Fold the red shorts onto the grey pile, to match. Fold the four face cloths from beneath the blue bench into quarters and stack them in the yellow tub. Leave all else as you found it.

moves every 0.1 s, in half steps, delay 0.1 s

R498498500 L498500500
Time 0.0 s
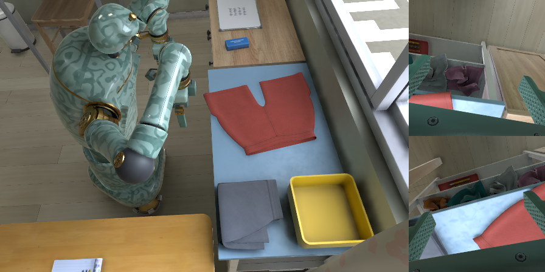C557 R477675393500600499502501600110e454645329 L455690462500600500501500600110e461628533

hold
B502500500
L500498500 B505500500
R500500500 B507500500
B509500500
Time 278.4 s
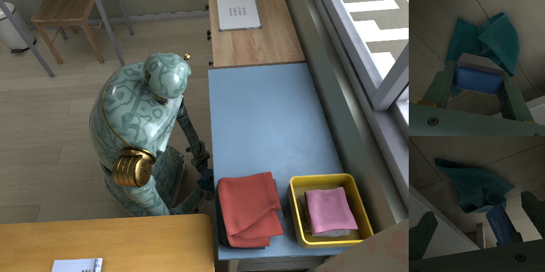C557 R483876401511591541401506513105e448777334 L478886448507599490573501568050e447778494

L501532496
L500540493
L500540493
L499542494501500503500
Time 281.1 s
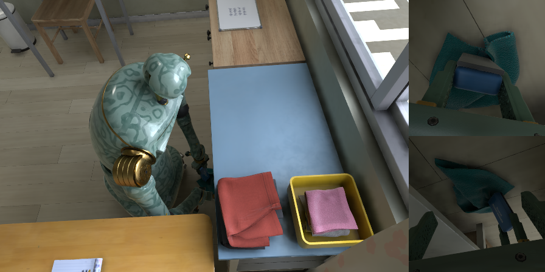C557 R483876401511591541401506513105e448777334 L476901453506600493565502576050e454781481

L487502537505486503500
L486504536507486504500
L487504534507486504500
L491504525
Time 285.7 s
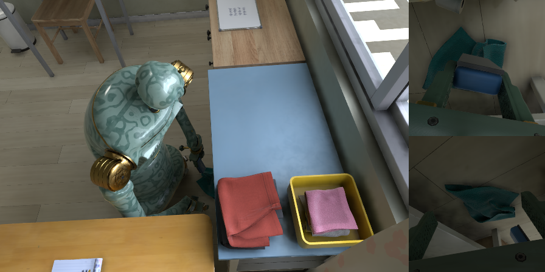C557 R473875387520591537407506535105e425777329 L471879454503600492536507593050e443770498

L493498519500492500500 B498503475
L494498517500492500500 B497503476
L494500519500490500500 B497502477
L492500518500490500500 B497502479
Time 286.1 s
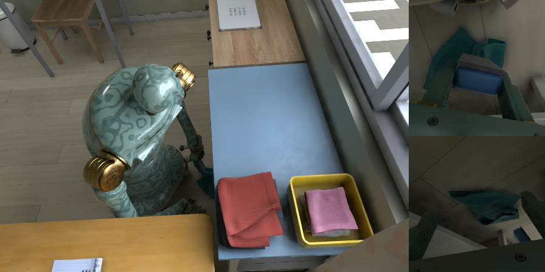C557 R470876383522591536409506542105e417777329 L471879454502600492537507593050e446768497

L494500515500492500500 B498502480
L494500513500492500500 B498503481
L496498514500494500500 B498502482
L497498514500494500500 B498502483
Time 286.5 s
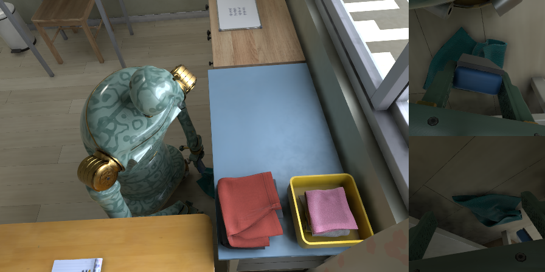C557 R467876380524591534412506547105e411777329 L471879454502600492536507593050e448767497

L497498512500494498500 B499502485
L496500509 B499502487
L496500507500496500500 B499501490
L496500507 B499501492
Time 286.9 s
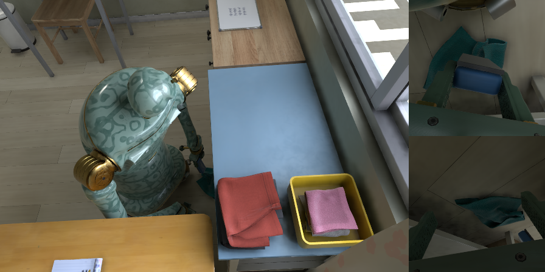C557 R464876378526591533414506550105e406777329 L471879454503600492538507592050e449766496

L499500506500498500500 B499501494
L499498504500498500500 B499500496
hold
hold
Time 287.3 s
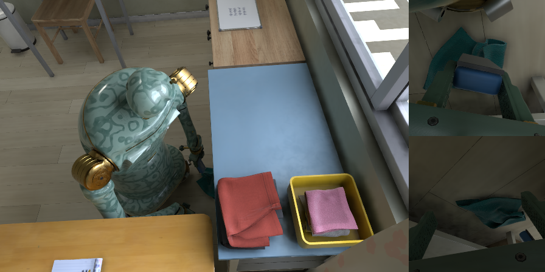C557 R463875377526591533415506552105e404777329 L471879454502600492537507593050e450766496

hold
L502500486498486502500
L507500473497472504500
L510502465497464506500
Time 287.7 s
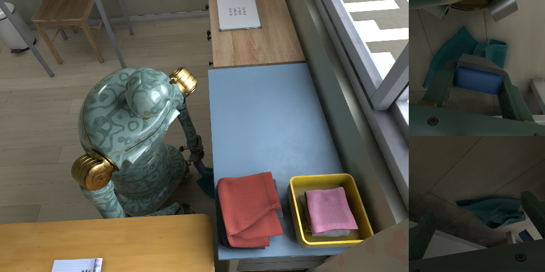C557 R463875377526591533415506552105e404777329 L471879452502600491531508595050e449766495

L510502465495464505500
L508502467495464505500
L510500465495464505500
L510500465497464506500
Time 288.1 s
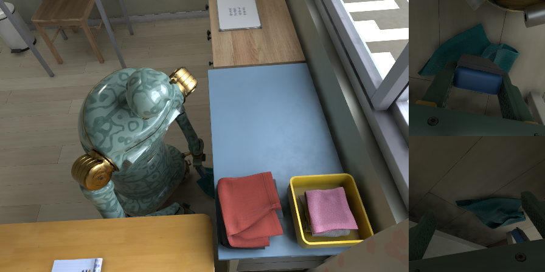C557 R463875377526591533415506552105e404777329 L473880445501599489505511599050e446769489

L508502465497466506500
L508502465495466503500
L510502465495464503500
L510500467497464506500
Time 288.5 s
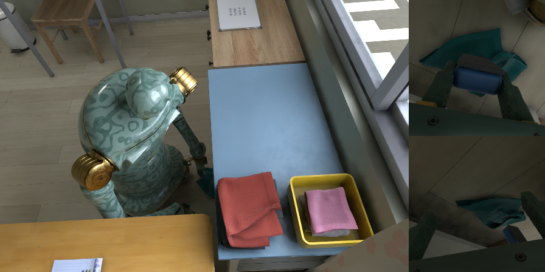C557 R463875377526591533415506552105e404777329 L475880438501599486479514597050e443771482

L510500467497464506500
L510500465495466505500
L510502465495466503500
L510502467497464506500
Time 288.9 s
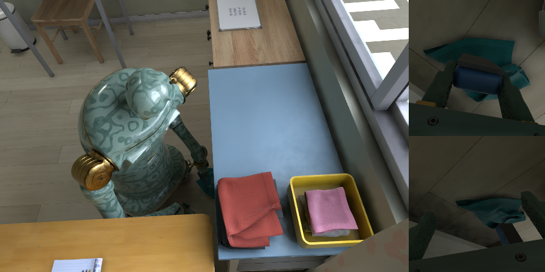C557 R463875377526591533415506552105e404777329 L478881431501599483455515588050e440773473

L510502467497464506500e497508463
L510506469495464505500e506508477
L509510473495466505500e513508484
L510512477493466505500e513508482
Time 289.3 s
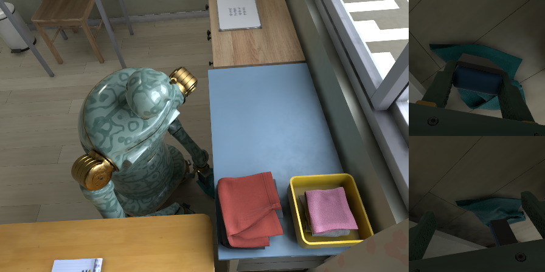C557 R463876377526591533415506552105e404778329 L480882424502598481433515572050e440775466

L510512477493466505500e513508482
L510512477495466505500e517508485
L508512477495466505500e519508487
L510512477495466505500e519508487
